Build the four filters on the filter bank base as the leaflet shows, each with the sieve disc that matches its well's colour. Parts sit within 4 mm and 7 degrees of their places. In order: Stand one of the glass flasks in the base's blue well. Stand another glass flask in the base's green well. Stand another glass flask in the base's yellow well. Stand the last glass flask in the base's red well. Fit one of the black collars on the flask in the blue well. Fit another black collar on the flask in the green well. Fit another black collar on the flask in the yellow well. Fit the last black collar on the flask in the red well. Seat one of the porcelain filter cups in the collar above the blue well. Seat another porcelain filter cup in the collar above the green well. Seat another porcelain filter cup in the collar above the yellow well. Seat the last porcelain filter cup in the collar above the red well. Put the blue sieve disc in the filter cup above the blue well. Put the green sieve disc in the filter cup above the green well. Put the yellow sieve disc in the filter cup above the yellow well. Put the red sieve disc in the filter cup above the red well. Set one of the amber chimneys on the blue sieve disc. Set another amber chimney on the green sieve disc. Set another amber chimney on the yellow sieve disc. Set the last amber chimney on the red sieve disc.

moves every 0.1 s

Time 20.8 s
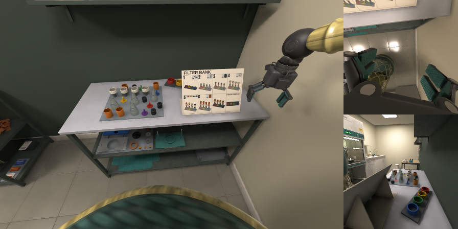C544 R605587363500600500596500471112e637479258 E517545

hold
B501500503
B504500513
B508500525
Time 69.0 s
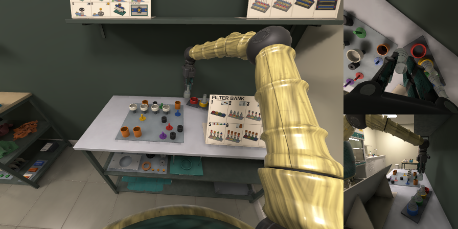C539 R535613472500600500597501523023e580524365 E487540

R540509524
R531512519
R520513512
R510511506
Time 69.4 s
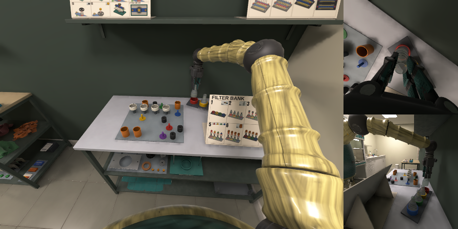C539 R549618481499600500597501523023e581533368 E487540

R503508502
R500506500
R499504500
R499502500
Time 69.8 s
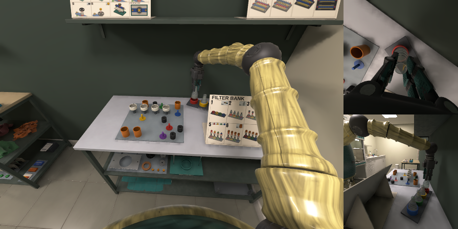C539 R551622481500600500597500523023e581535369 E487540

R499501499
hold
hold
hold
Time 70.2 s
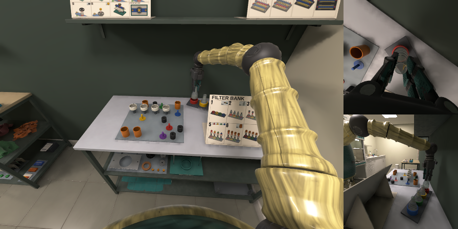C539 R550622481500600500597500523023e581535369 E487540

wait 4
R499500499
R499502499
R500504499
R500505499
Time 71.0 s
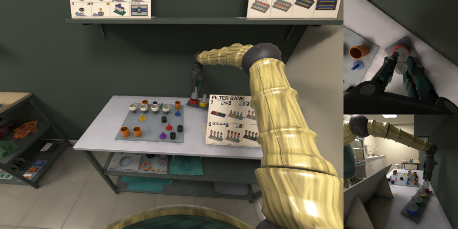C539 R550623481500600500597500523023e582535369 E487540

R500505500
R500505500
R499505499
R499505499e504505501
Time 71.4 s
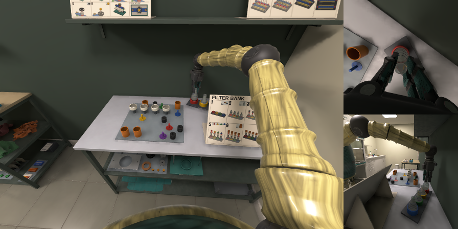C539 R550626481500600500597500523023e581536369 E487540

R500505499e503505502
R500505500
R500505500
R499505499
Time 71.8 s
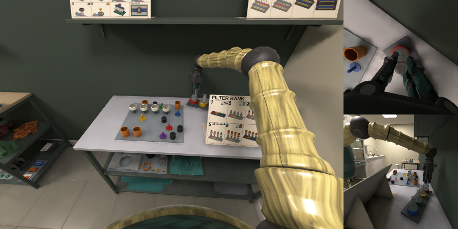C539 R550628481500600500597500523023e582538370 E487540

R500505499
R500505500
R500505500
R499505500
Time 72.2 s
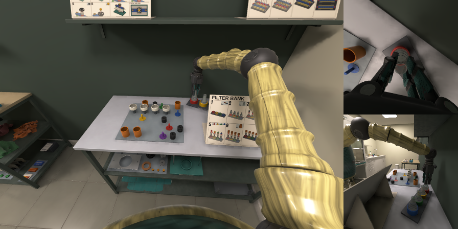C539 R551631481500600500597500523023e582539370 E487540

R499504499
R499505499
R500505499
R500504500
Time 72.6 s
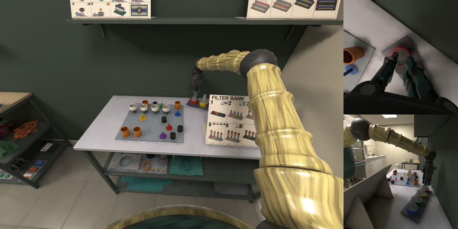C539 R550633481500600500597500523023e582540370 E487540

R500502500
hold
hold
R499501500500500500530
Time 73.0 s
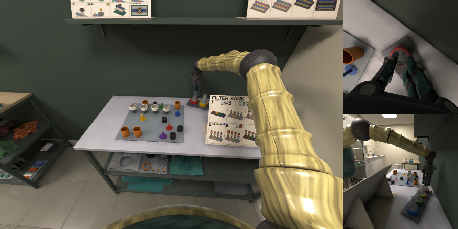C539 R551634481500600500597500523023e582540371 E487540

R499499500
R500492500
R500483499
R498474495
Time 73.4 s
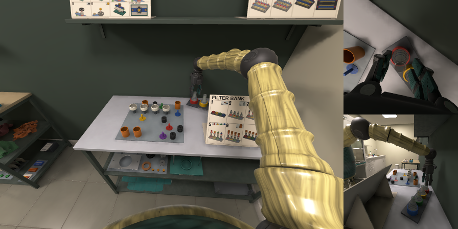C539 R551630481500600500597500523054e582538370 E487540

R495470490
R489476476500502500500e513471486
R483487461499503500500e518466481
R481497452499504500500e518466480
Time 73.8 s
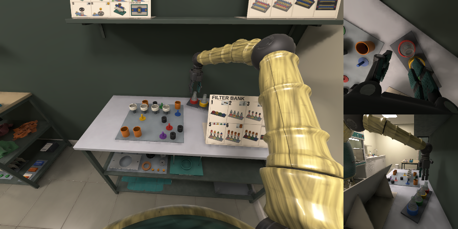C539 R546621471500600501598500521053e587526364 E487540

R479504449499504500500e515469481
R478509449499504500500e512473482
R478511449499504500500e508475484
R478511448499504500500e504477485
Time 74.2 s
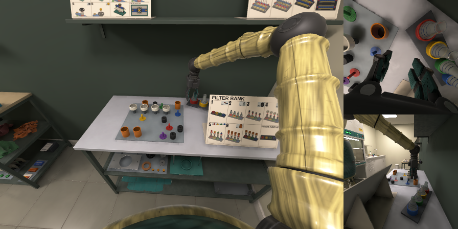C539 R538624450500600501599500514054e592514356 E487540

R478511448499503500500
R478511448499503500500
R478511448499504500500
R478510449499504501500e494482489
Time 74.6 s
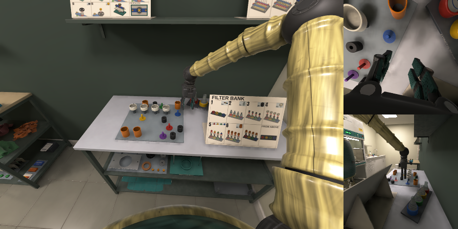C539 R528629428501600501600499509054e590503350 E487540

R478511450499504501500e493484490
R480512453499504500500e489485492
R482512457500503500500e486486494
R485512465
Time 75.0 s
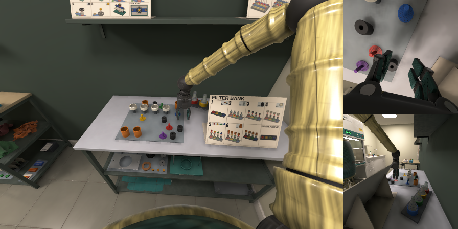C539 R520634407500600501600500504053e585496346 E487540

R489512474499501500500
R494511485
R496509493
R498504497
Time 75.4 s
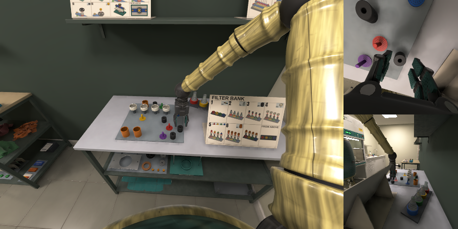C539 R517639399500600500600500503054e581495347 E487540

hold
hold
R500500500
hold
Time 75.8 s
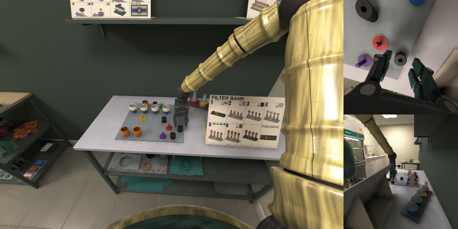C539 R517640399500600500600500503053e581495347 E487540

hold
hold
R500500500
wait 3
R500509500
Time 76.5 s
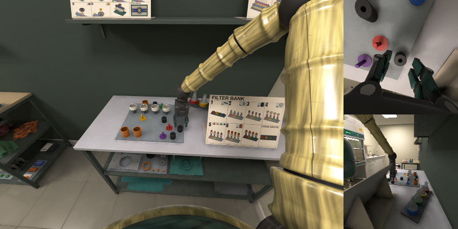C539 R517640399500600500600500503054e581495347 E487540

R500518500
R500524500e494512511
R500523500e494512511
R500517499e494509508
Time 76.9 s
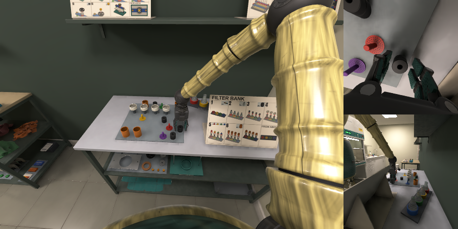C539 R517650399500600500600500503054e578500351 E487540

R500510499
R500504499
hold
hold
hold
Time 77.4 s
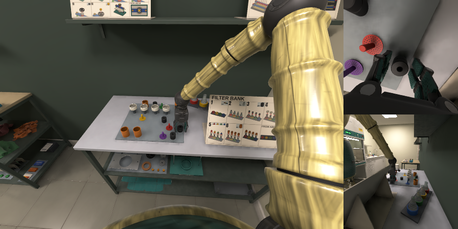C539 R517652399500600500600500503054e577501352 E487540

R499500500500500500473
hold
hold
hold
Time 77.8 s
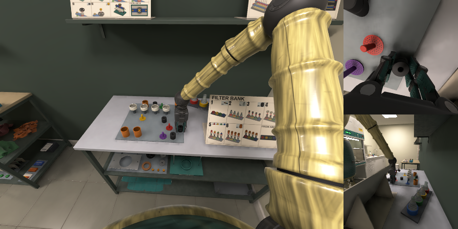C539 R517652399500600500600500503034e577501352 E487540

R500495500
R500488501
R500480509
R501475524
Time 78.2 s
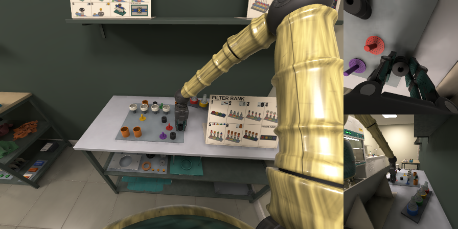C539 R517647401500600500600500503034e578499351 E487540

R503476538e515507502
R506480546e514513506
R512484548e511515507
R516484548e511515507
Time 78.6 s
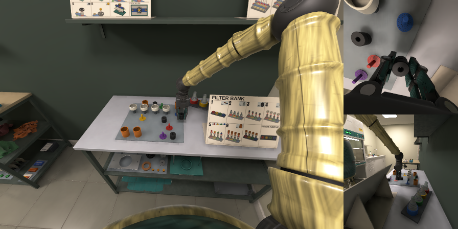C539 R520638419500600499600500503034e584503352 E487540

R521485546e512515507
R527485543e513513505
R533486538e516512503
R538485534e518510500
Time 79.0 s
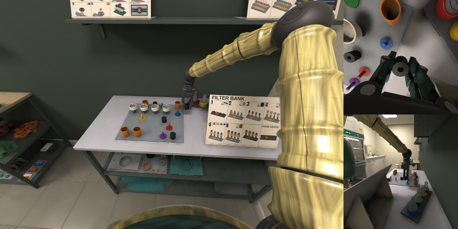C539 R531631438500600499600500503034e590510355 E487540

R542485529e520508498
R545485523e522507496
R547486518e523505494
R548485515e524504492
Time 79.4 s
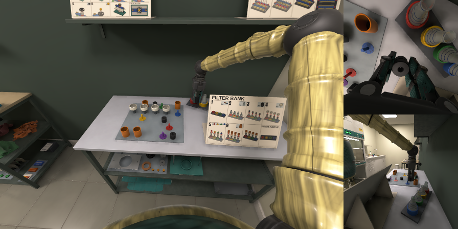C539 R551625449500600500600500503034e600513353 E487540

R548485512e524503491
R550484508e525502489
R551485505e526502487
R551486503e526503487
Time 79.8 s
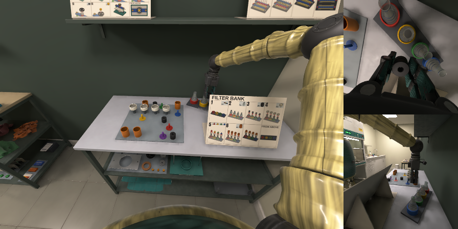C539 R572619453500600500600500503034e611515349 E487540

R552490500
R552493499
R550497497
R546501496e523508489
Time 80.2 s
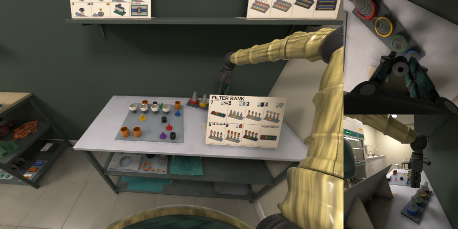C539 R595616453499600500600501503034e622517343 E487540

R537505496e520510491
R524509497
R512510498
R503508500
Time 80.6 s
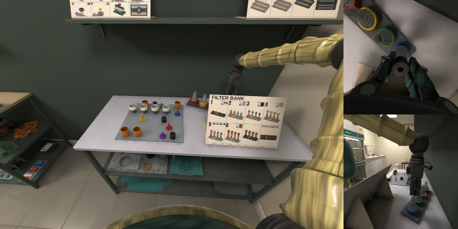C539 R606619451500600500600500503034e628520340 E487540

R499505500
R499503499
R499502499
R499501499
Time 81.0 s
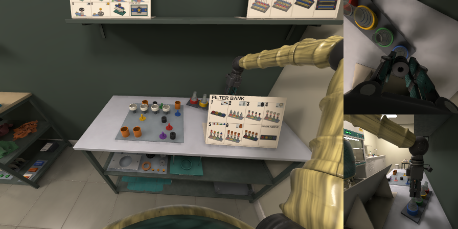C539 R607621451500600500600500503034e628521341 E487540

hold
hold
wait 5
R499500499
R498503499
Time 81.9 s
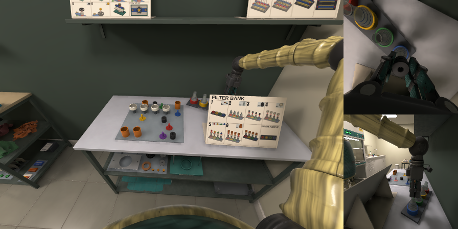C539 R607622451500600500600500503034e628521341 E487540

R498504499
R499505499
R499505499
R499505499
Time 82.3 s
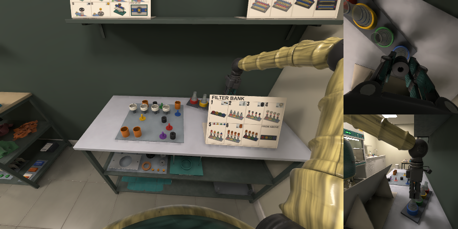C539 R606624451500600500600500503034e628521342 E487540

R499505500
R500505500
R500504500
R500504499
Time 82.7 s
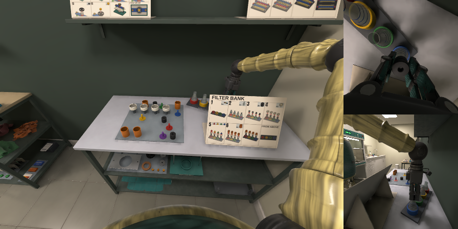C539 R606627451500600500600500503034e628522342 E487540

R499504499
R499505499
R499505500
R499505500
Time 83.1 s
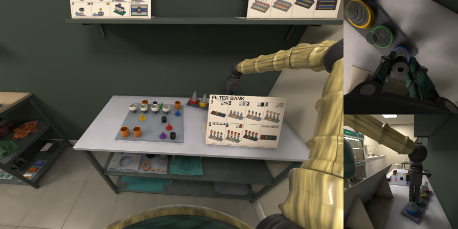C539 R606629451500600500600500503034e627523343 E487540

R499504499
R500503499
hold
hold
